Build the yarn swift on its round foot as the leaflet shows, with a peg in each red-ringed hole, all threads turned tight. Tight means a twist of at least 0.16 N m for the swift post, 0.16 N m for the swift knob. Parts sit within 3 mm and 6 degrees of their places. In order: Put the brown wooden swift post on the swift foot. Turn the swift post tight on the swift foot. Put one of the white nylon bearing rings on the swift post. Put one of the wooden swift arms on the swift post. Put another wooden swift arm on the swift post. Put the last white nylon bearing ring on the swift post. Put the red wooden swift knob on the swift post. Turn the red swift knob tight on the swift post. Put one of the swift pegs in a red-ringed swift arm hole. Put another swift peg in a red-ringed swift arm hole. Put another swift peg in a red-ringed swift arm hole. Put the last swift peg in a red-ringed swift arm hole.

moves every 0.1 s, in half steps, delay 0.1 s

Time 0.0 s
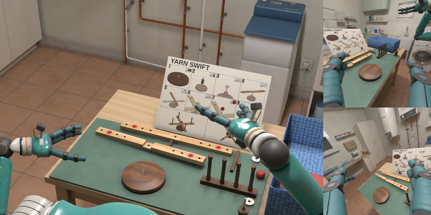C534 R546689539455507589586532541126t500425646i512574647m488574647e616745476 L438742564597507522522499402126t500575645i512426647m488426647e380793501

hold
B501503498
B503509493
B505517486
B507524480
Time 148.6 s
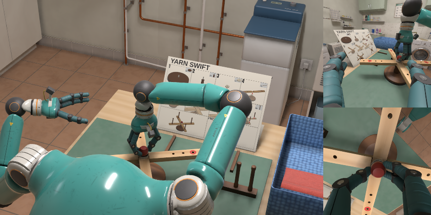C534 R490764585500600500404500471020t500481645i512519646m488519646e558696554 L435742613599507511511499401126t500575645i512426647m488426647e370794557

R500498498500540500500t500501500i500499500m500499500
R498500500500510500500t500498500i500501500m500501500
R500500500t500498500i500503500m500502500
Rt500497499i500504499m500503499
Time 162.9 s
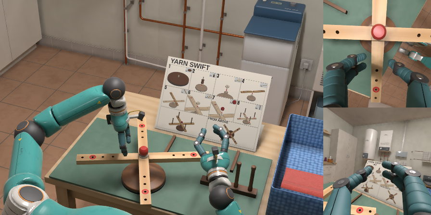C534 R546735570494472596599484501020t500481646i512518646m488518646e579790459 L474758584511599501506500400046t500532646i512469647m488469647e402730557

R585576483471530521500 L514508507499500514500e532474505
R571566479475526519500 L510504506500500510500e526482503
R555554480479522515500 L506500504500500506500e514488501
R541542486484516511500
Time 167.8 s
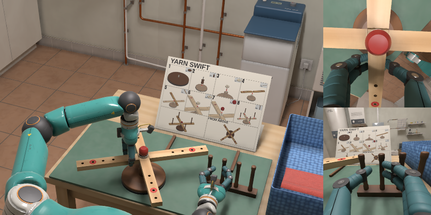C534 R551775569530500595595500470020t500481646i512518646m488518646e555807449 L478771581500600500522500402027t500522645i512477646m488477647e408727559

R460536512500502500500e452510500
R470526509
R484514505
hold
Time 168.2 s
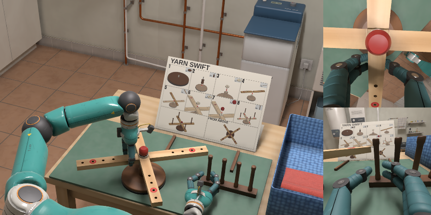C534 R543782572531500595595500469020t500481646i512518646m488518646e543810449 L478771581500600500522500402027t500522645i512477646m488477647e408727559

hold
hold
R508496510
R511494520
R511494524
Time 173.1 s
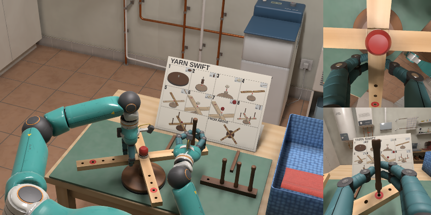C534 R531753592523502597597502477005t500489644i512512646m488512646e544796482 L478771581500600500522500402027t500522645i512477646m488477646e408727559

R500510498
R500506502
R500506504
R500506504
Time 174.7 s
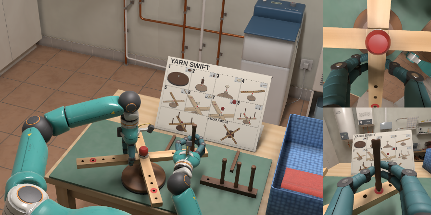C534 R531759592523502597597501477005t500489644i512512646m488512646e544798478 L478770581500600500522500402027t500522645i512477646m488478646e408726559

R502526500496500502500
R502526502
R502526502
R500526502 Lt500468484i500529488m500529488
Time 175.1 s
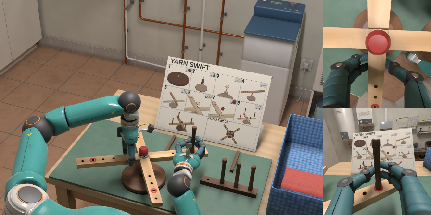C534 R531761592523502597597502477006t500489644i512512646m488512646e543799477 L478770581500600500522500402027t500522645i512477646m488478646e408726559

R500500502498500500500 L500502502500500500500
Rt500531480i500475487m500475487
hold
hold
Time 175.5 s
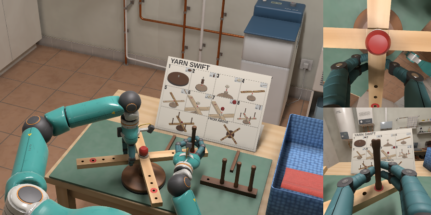C534 R531761593523502597597501477005t500489644i512512646m488512646e543799477 L478770581499600500522501402027t500522645i512477646m488478646e409726559

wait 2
R500500502
R500498502498500500500t500524486i500481491m500481491
Rt500509497i500493498m500493498
Rt500499500i500501500m500501500
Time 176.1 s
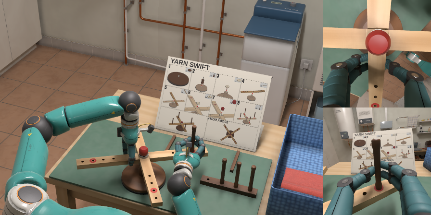C534 R531760593523503597597501477006t500489644i512512646m488513646e543799478 L478770581499600500522500402027t500522645i512477646m488478646e408726559

Rt500498500i500502500m500502500
Rt500497499i500503499m500503499
R500500500t500497500i500503500m500503500
Rt500497500i500503500m500503500
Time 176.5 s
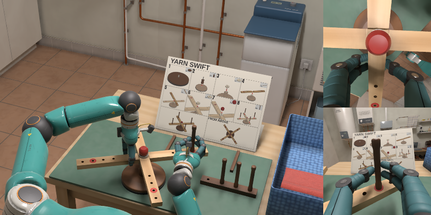C534 R531760593523503597597501477012t500486645i512515646m488515646e543799478 L478770581499600500522500402027t500522645i512477646m488478646e408726559

Rt500497500m500502500
Rt500497500m500501500
Rt500497500i500501500
hold
Rm500501500
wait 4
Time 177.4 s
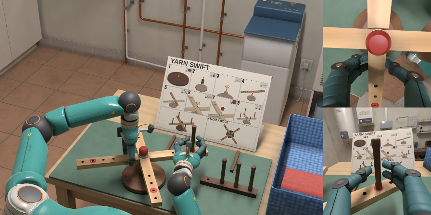C534 R531760593523503597597501477020t500481645i512518646m488519646e543799478 L478770581500600500522500402027t500522645i512477646m488478646e408726559

R500502500
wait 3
R501504476
R504510452
R522526439500504500500e514528440
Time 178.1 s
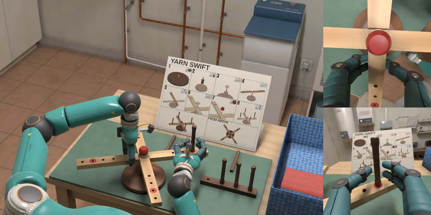C534 R531761589523503597597501477020t500481645i512518646m488519646e543800476 L478770582500600500521500402027t500522645i512477646m488478646e408726559

R542542436502506498500e523530425
R560556436502506498500e527528411
R570560443502508498500e527522409
R566556450502506498500e523516419
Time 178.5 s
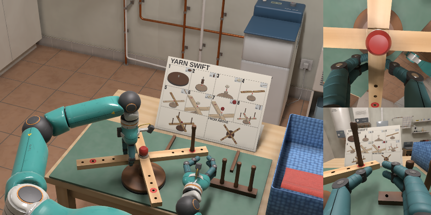C534 R542771576527502596596501473020t500481645i512518646m488519646e548806460 L478770581500600500522500402027t500522645i512477646m488478646e408727559

R560552456502506498500e515512427 L500500500
R545538466
R533524475502504500500
R517514487
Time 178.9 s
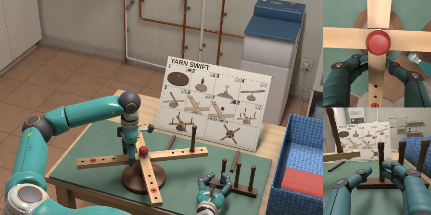C534 R553780567530500595595500470020t500481645i512518646m488519646e552808445 L478770581500600500522500402027t500522645i512477646m488478646e408726559

R504506496
hold
hold
R505500514
R511500528
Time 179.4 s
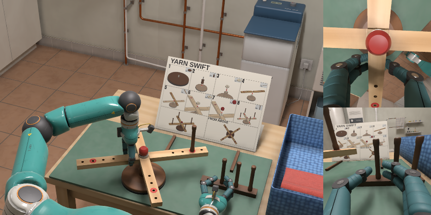C534 R555782566531500595595501469020t500481645i512518646m488519646e551809442 L478770581500600500522500402027t500522645i512477646m488478646e408726559

R511500530498500498500
R507502524e511492522
R507500522500500500500e511494520
R507500520
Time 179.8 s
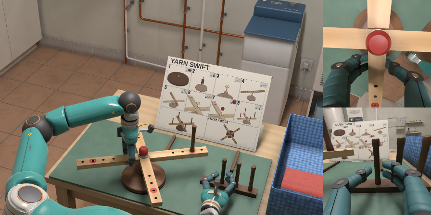C534 R557782572531500595595499469020t500481645i512518646m488519646e553808447 L478770581500600500522500402027t500522645i512477646m488478646e408726559

R504500512
hold
hold
R500500500t500503500i500496500m500497500
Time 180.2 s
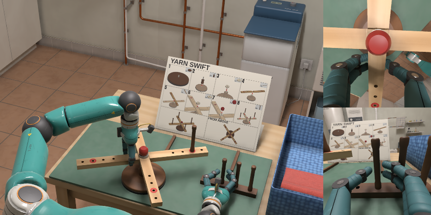C534 R557782575531500595595500469020t500481645i512518646m488519646e553807450 L478770581500600500522500402027t500522645i512477646m488478646e408726559

Ri500495500m500496500
Rt500503500
Rt500503501i500495500m500496500
Rt500503501i500495500m500496500
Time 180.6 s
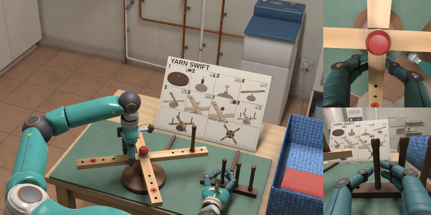C534 R558782575531500595595500469013t500484645i512514647m488515646e553807450 L478770581500600500522500402027t500522645i512477646m488478646e408726559

Rt500504500i500495500m500496500
Rt500499500i500500499m500496500
Rt500507498i500495498m500496499
Rt500520490i500485493m500487494
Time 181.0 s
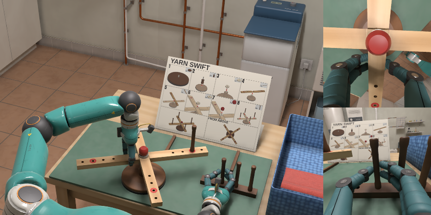C534 R558782575531500595595500469010t500484646i512512647m488512647e553807450 L478770581500600500522500402027t500522645i512477646m488478646e408726559

Rt500531482i500477488m500479489
Rt500532479i500474486m500476486
Rt500531481m500476487
hold
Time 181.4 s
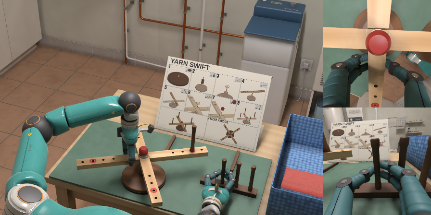C534 R558782575531500595595500469006t500488644i512511646m488511646e553807450 L478770581500600500522500402027t500522645i512477646m488478646e408726559

Rt500530482
hold
R500496500 L500500500500498500500
R500480500 L502500496500490500500
R500460500 L502498492500478500500
R498442500500498500500 L504498488500468500500
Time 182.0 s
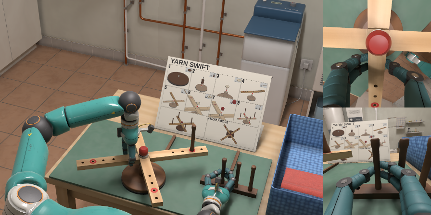C534 R558780575531500595595500469006t500488644i512511646m488511646e554807451 L478770581499600500525500403027t500522645i512477646m488478646e409727559

R498426500500494500500e543474530 L507500484500460500500
R500414500500494500500e553466538 L509500482500456500500
R498410502500492502500e546464544 L511500482500452500500
R486414509500492502500e532464553 L511500484500452498500
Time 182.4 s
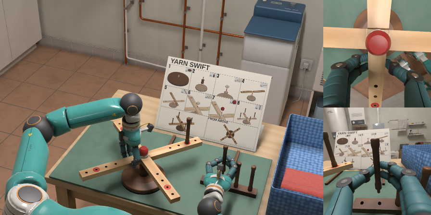C534 R557765575528500596596500472006t500488644i512511646m488511646e562802457 L479770578499600500551500414027t500522645i512477646m488478646e409727559

R473420521500490502500 L513498484502452498500
R455442536500490502500 L515500487500450500500
R440466546500492500500 L516500489500452500500
R430486551500492500500e466486559 L516500491500452500500
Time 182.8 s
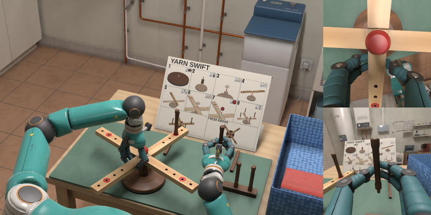C534 R551748579521501598598501479006t500488644i512511646m488511646e565795470 L482770575500600500578500438027t500522645i512477646m488478646e411727559

R428498551500492502500e464488551 L516498491502452500500
R436508548500492502500e463492539 L518498493502452500500
R446514540500494502500t500529482i500473486m500475486e467496527 L518498493500450500500
R467520525500496500500e480502509 L518498497500450500500
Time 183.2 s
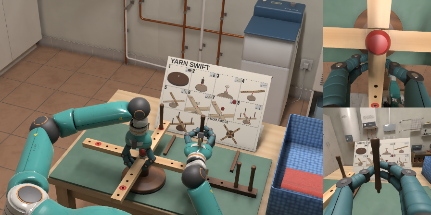C534 R536747590516501599599502484006t500488644i512511646m488511646e557792481 L486770573499600500595501470027t500522645i512477646m488478646e415727559

R484522511500496500500 L520500499500452500500
R494516504 L518498499502456500500
L516500501502460500500
R500502500 L514500501500468498500
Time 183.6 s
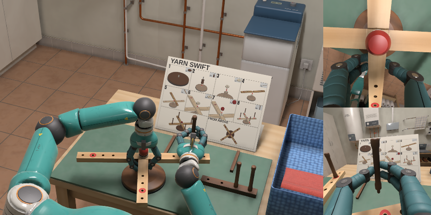C534 R531751594513501599599502487005t500488644i512511646m488511646e554793482 L490770572499600500600501505027t500522645i512477646m488478646e419727559

L510498502500476498500
R500500500 L504498500502486500500
L502498500
hold
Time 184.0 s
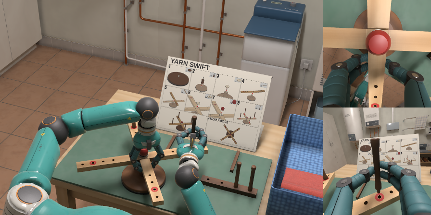C534 R531752594513501599599502487005t500488644i512511646m488511646e554793482 L492770573500600500597500524027t500522645i512477646m488478646e421727559

L500498500500500500500
hold
hold
R500502500
R500506498498500500500
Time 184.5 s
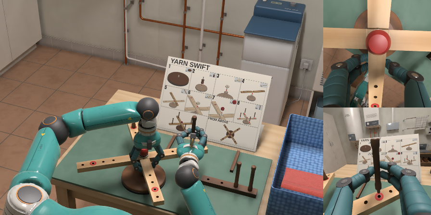C534 R531751594513501599599502487005t500488644i512511646m488511646e554793482 L492770573500600500597500524027t500522645i512477646m488478646e421727559

R500510496496500500500
R500510498
R500510500498500502500
R500508500t500529483
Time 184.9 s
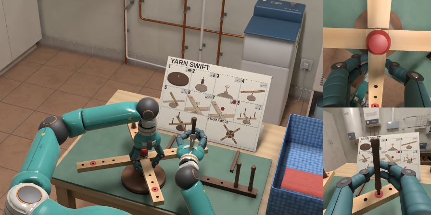C534 R531753593513503599599502487005t500488644i512511646m488511646e554793481 L492770573500600500597500524027t500522645i512477646m488478646e421727559

R500506502
R500506504
R500506504
R502506502
